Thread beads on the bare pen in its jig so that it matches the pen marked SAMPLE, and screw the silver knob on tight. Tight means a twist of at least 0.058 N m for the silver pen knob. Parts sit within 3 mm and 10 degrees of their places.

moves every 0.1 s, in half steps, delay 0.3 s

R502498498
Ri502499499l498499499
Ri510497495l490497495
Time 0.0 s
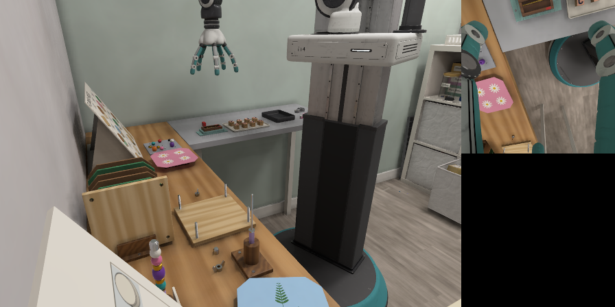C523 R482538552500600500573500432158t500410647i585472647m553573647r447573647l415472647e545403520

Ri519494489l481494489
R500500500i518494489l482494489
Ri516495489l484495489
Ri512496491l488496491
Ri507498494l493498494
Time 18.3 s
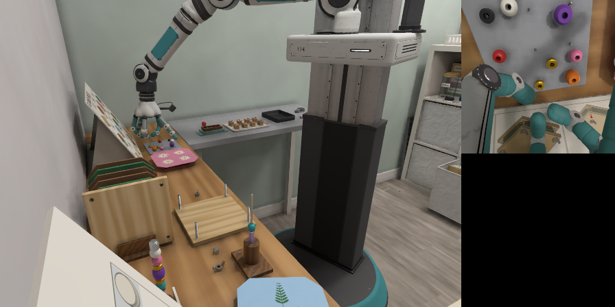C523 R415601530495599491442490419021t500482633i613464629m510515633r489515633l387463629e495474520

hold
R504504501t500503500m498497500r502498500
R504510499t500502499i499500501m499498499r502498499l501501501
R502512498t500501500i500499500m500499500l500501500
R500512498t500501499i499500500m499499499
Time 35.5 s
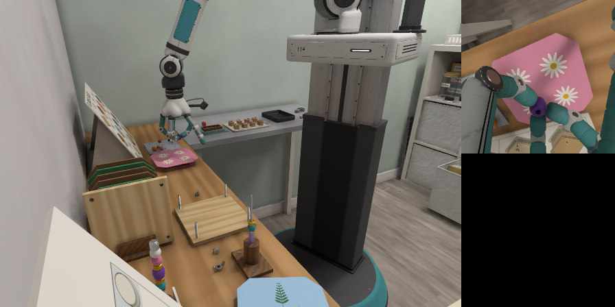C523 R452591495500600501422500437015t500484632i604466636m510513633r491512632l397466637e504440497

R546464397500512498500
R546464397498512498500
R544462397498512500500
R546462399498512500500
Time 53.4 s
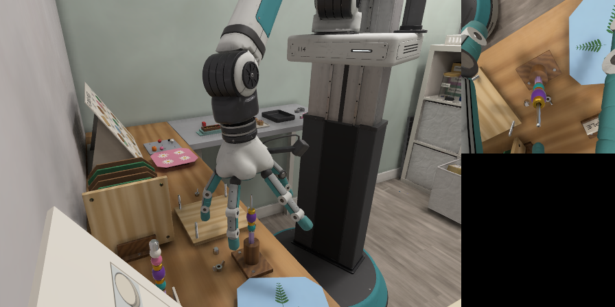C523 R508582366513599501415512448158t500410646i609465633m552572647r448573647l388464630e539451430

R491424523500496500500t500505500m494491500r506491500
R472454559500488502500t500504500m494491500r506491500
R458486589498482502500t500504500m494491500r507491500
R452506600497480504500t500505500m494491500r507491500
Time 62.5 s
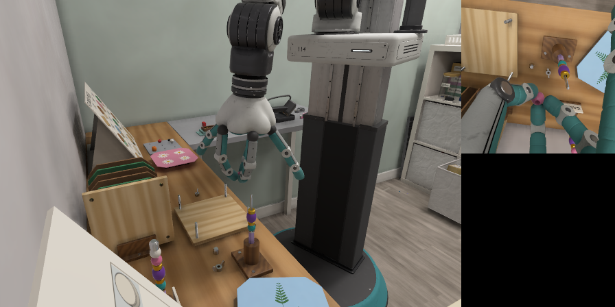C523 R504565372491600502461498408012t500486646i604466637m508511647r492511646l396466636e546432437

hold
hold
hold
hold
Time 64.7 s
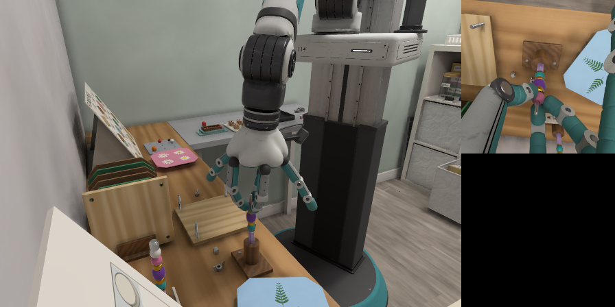C523 R508577366491600502459498409012t500486646i604466637m508511647r492511646l396466636e546443430

Rt500499500m500501500r500501500
Rm501501500r499501500
Rt500499500
R502494502t500499500m501501500r499501500
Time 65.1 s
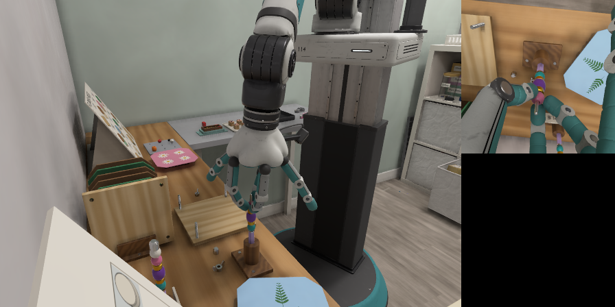C523 R508577366491600502459498409012t500486646i604466637m508511647r492511647l396466636e546443430

R502480502t500497500m502503500r498502500
R499462506i502500499l498500499
R494440515i505498496r499502500l495499496
R487434533i506498495l493498495
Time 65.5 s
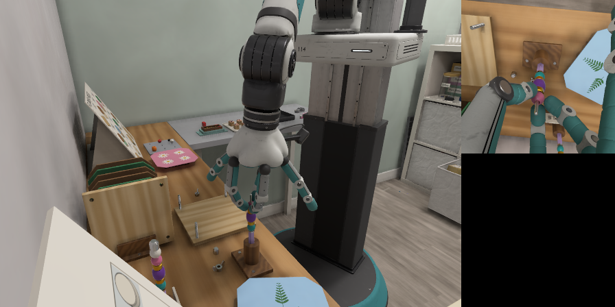C523 R508576366491600502458498409015t500485647i604466637m509512647r491512647l396466636e546443430

R475462563500504500500i505498495l494498495
R463498594500508498500i504499496l496498496
R455514605498510498500i504499496l498499498
R455516607498510498500i502499498l498499498
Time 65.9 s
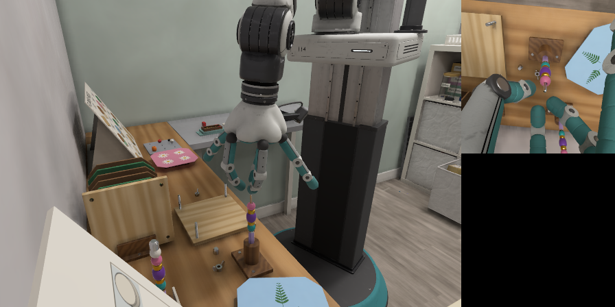C523 R507565369491600501459498409020t500482647i608465634m511515647r489514647l392465633e547434435

R459516607500510498500
R459516607500510500500i502499498l497499497
R457516607500508500500i504499496
R457514607500508498500
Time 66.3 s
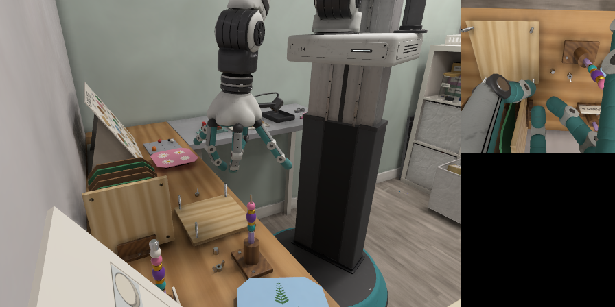C523 R498567390493600501452497412020t500482647i609465633m511515647r489515647l390464631e541427445

R457516607500510498500
R457516607500510500500i502499498
R457516605500510500500
R457514605500510498500
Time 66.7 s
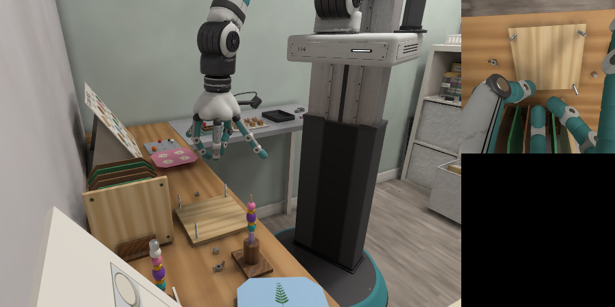C523 R488571414494600501446497416020t500482647i608465633m511515647r489515647l389464631e533424454

R459516605500510498500
R459516607500508500500i504499496
R459516607500508500500
R459516605500510500500i506498494
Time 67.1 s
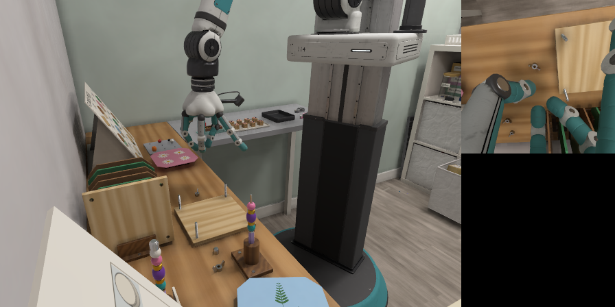C523 R478575437495600501440498420020t500482647i608465634m511515647r489515647l389464631e525424465

R457516605500510500500
R457516605500510500500i506498494
R457516605500510498500i504499496
R458514603500508498500i504499496
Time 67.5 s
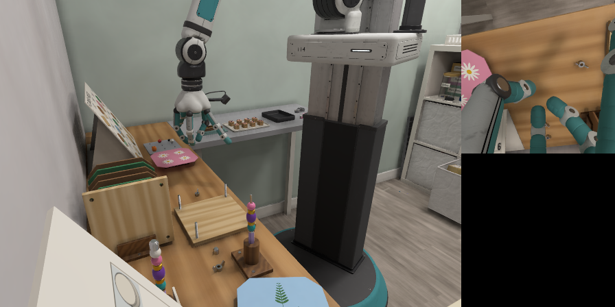C523 R469579461496600500435498424020t500482647i608465633m511515647r489515647l389464631e517426478

R460516603502508500500
R459516605502510500500
R459516605500510500500
R460514603500510500500
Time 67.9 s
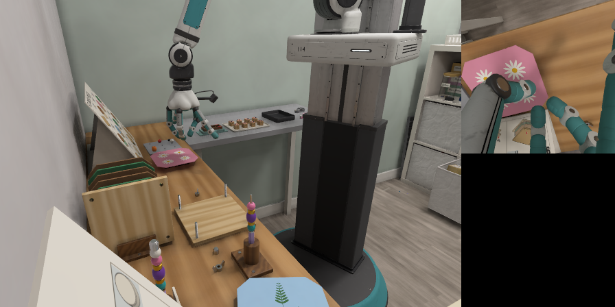C523 R459583484498600500429498429020t500482647i610464632m511515647r489515647l389464631e510431491

R460514603500510498500
R460516603500508498500
R459516605502508500500
R460516603502510500500
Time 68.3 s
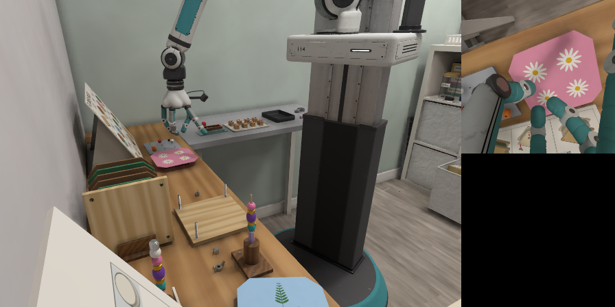C523 R449586508498600500424498435020t500482647i610464632m511515647r489515647l389463630e505438505

R465522592500510500500
R471530579500508500500
R483532550
R493530523
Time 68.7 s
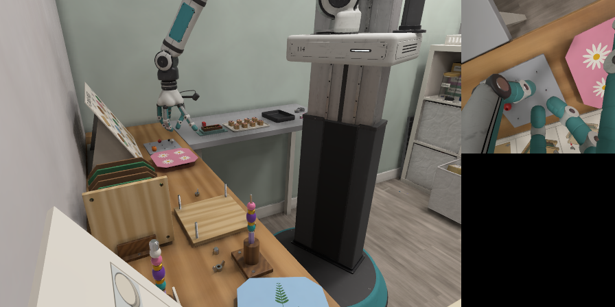C523 R439591531500600500420500440020t500482647i610464632m511515647r489515647l389463630e502448518

R499518506
hold
hold
hold
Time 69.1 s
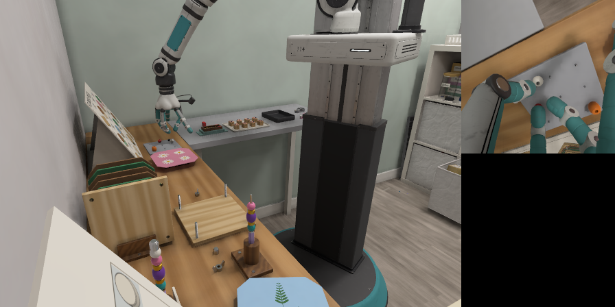C523 R435598543500600499418500443020t500482647i610464632m511515647r489515647l389463630e500459525

hold
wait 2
R505498497
hold
hold
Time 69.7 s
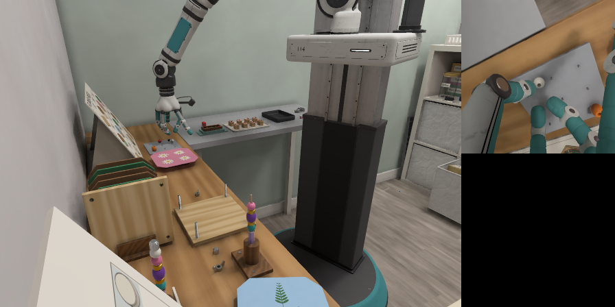C523 R435599543500600500418500443020t500482647i610464632m511515647r489515647l389463630e499459525

hold
R502510500
R502524500
R502530500
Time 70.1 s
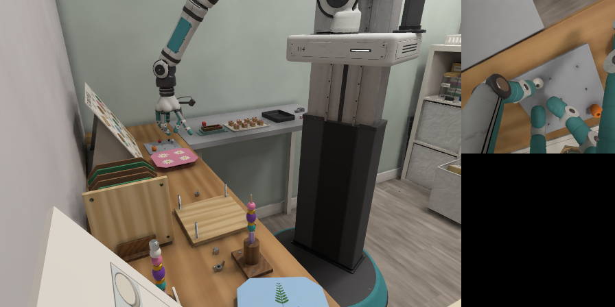C523 R435599543500600500418500443020t500482647i610464632m511515647r489515647l389463630e499459525

R500530500
R502526500
R502518500
R502508500
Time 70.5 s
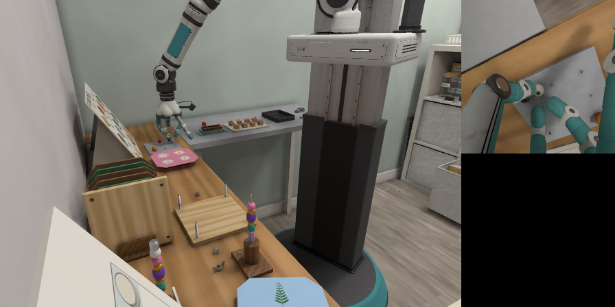C523 R435604543500600500418500443020t500482647i610464632m511515647r489515647l389463630e498463525

hold
hold
Rt500502500i503499498m499498500r501498500
Rt500505500m497496500r503496500
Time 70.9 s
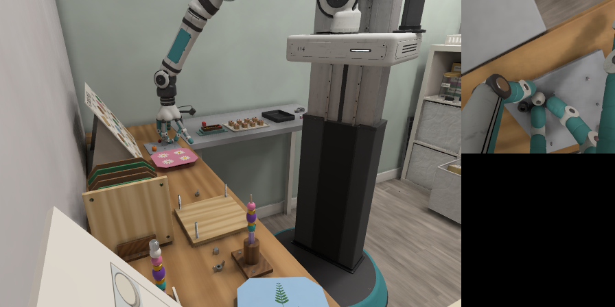C523 R435608543500600500418500443020t500482647i610464632m511515647r489515647l389463630e498467525

Rm497496500
Rt500502499i501500499m499498499r501498499l499500499
Rt500503498i497501503m498498498r502498498l501501501
Ri495502504m498497498r502497498l502501502
R502496500t500503499i494502505m498498499r502498499l502501502
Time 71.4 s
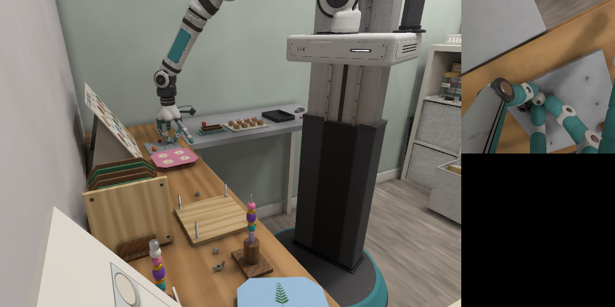C523 R435608543500600500418500443013t500486647i612463629m509512647r491512647l389463630e498467525

R502480500i495502504
R505462495i496501503
R515452468500498500500r501498499l501500501
R529452437500494500500
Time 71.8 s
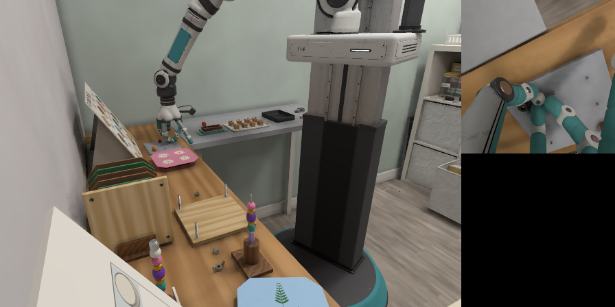C523 R435608543500600500418500443012t500486646i607465634m508511646r492511646l391465633e498467525

R538460414500490500500
R542472401500490500500
R543478395500490500500
R545478393500488498500
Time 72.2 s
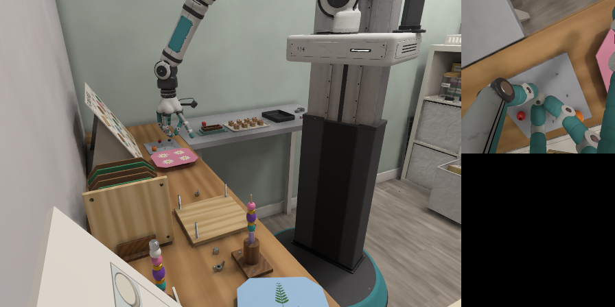C523 R439598533500600500420500440012t500487646i604466636m508512646r492511646l392465634e499456521

R545476393500488498500
R545476395498490500500
R545476395498490500500
R547476395500488500500
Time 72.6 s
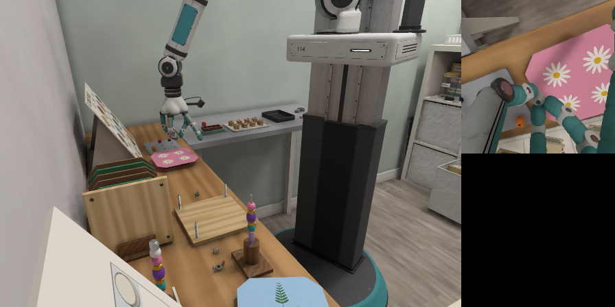C523 R448593510500600501425500434012t500486646i604466636m508512646r492511646l392465634e501445508

R545476395500488500500
R545478393498488500500
R545478393498490500500
R545476395498490500500
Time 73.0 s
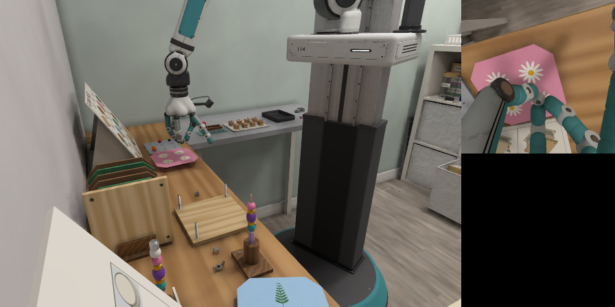C523 R458588486499600501431500427012t500486646i604466636m508512646r492511646l392465634e506437494

R544476397498488500500
R544478397500488498500
R543478395500488498500
R543476395498488500500
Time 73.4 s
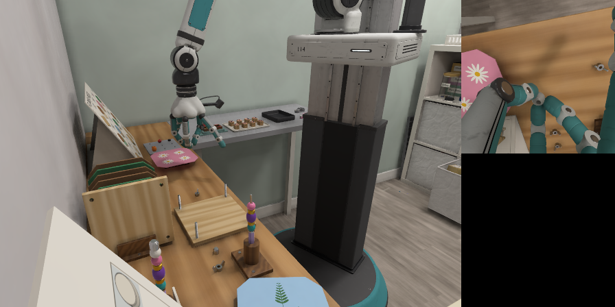C523 R467583462499600500437500422012t500486646i604466636m508512646r492511646l392465634e512431479

R543476395498490500500
R543476395498490500500
R544478397498488500500
R544478397498488500500
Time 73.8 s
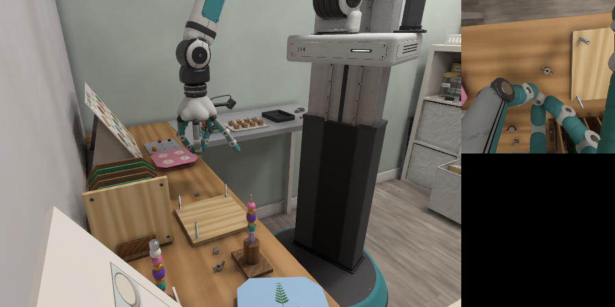C523 R477578438499600501445500417012t500486646i604466636m508512646r492511646l392465634e521428466

R542476397498490498500
R542476397498490498500
R542478397500488500500
R543478395500488500500
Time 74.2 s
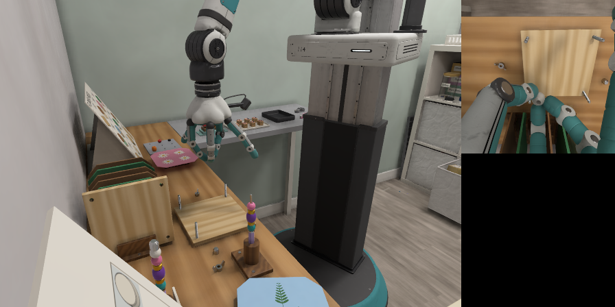C523 R487574414499600500452500412012t500486646i604466636m508512646r492511646l392465634e529427455

R543476395498488500500
R542476399498490500500
R539478404498490500500
R536484414498490498500
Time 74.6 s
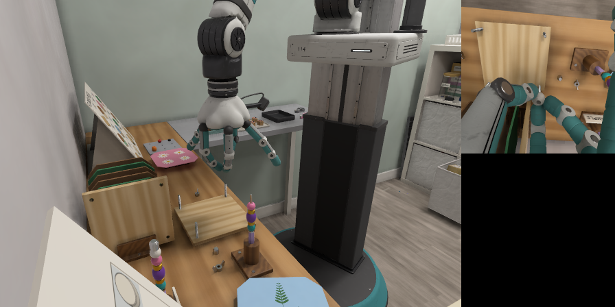C523 R497569390500600501460501408012t500486646i604466636m508512646r492511646l392465634e537430445

R527490437498492498500
R515498462
R506500483
hold
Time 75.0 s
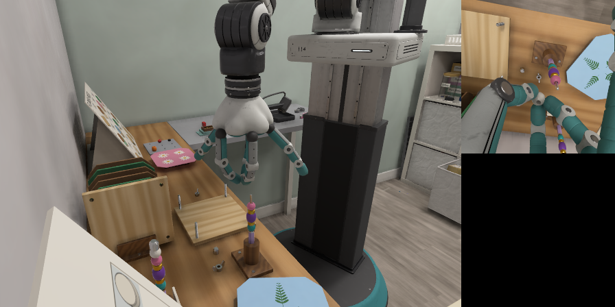C523 R505565369500600501467501406012t500487646i604466636m508512646r492511646l392465634e543435437

hold
hold
hold
hold
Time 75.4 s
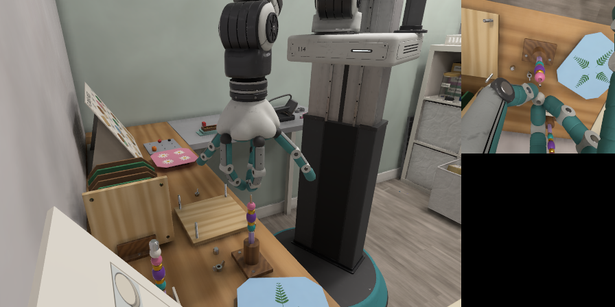C523 R507565365500600500468500405012t500487646i604466636m508512646r492511646l392465634e545437434

R499498506
hold
hold
R499498504
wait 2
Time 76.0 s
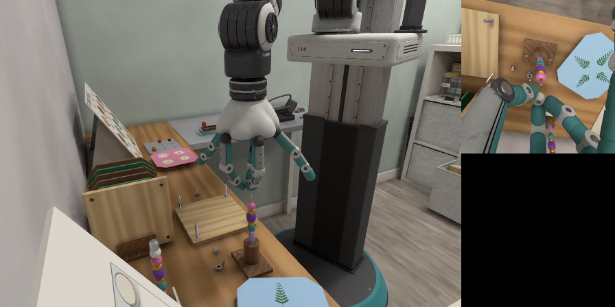C523 R506565366500600500468500405012t500487646i604466636m508512646r492511646l392465634e544437435

R502506502
R506514501
R506516501
R504514501
R502512502
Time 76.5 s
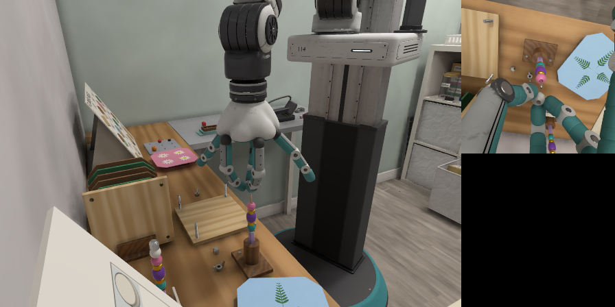C523 R507567366500600500468500405012t500487646i604466636m508512646r492511646l392465634e544437434

R499512504
R499514504
R502518502
R502512502
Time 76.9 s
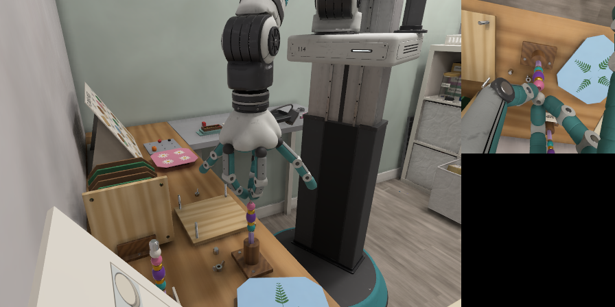C523 R507570366500600500468500405012t500487646i604466636m508512646r492511646l392465634e544440433

R499504504500498502500
R499498504
R502496502500500500500
hold
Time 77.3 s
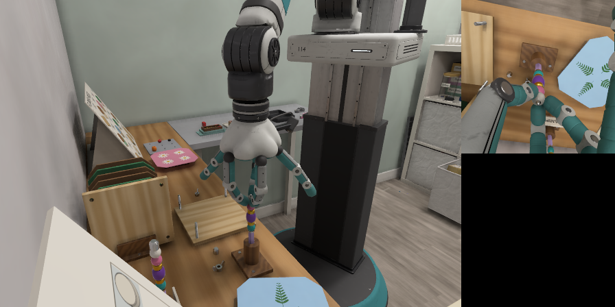C523 R507573366500600500468500405012t500487646i604466636m508512646r492511646l392465634e544442432

R500498502t500503499m499499500r501498499
Rt500494503i497501502m505506503r495505503l503501502
Rt500474507i492503505m518525507r482525507l509503506
Rt500444506i486505508m530541506r470541506l516505510
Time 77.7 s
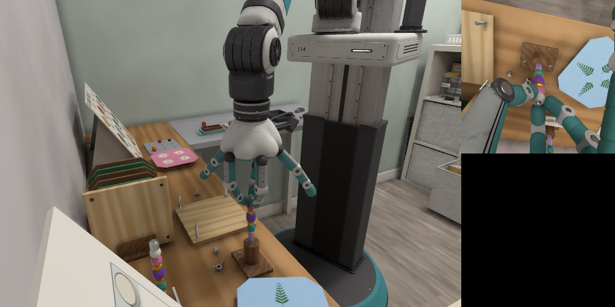C523 R508573366500600500468500405012t500487646i604466636m508512646r492511646l392465634e544442432

Rt500440501i485505509m539553498r464551499l518506510
Rt500452495i488504506r472539495l514505507
Rt500474494m518525493r481526493
Rt500486495
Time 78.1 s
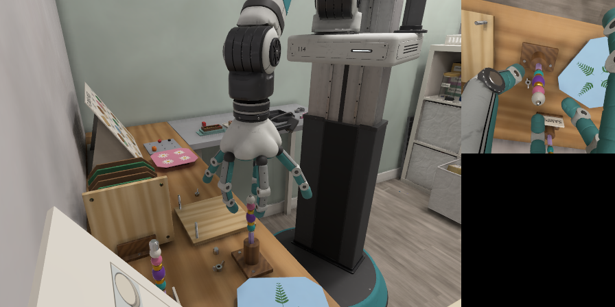C523 R508573366500600500468500405082t500449654i595469642m529539654r472538654l403468641e544442432

Rt500492497
Rm501502499
R499496504t500506499i498501500m499499499r501499499l503501500
R499490504t500512500i494502500m497496499r503496499l506502500
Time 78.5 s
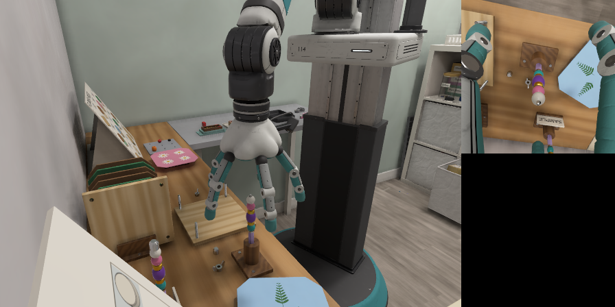C523 R508573366500600500468500405158t500412648i585472646m552572647r448571647l414472646e544442432

R500486502t500512500i491503500m495493500r505494500l509503500
R500484502t500510500i490503500m495492500r506493500l509503500
R499482504t500507500i490503500m494492500r506492500l510503500
R499480504500498500500t500505500i490503500m494492500r506491500l510503500
